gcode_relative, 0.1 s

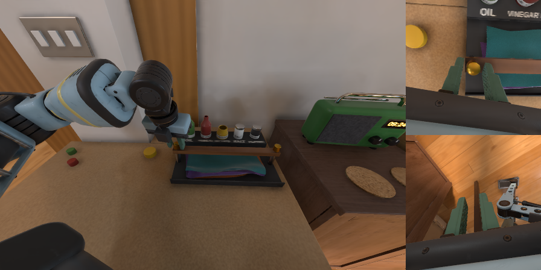R 269 -430 62, 1 0 -100, -100 -1 -1, 20. L 512 229 93, 27 5 -96, 17 -99 -1, 30. Base. Head 22 38. Camera 248 32 378, 73 29 -62, 37 -93 0

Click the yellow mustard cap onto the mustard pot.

T2 G91 G1 X0.2 Y2.2 Z7.0 A0.0 B0.0 C0.0 S60.4
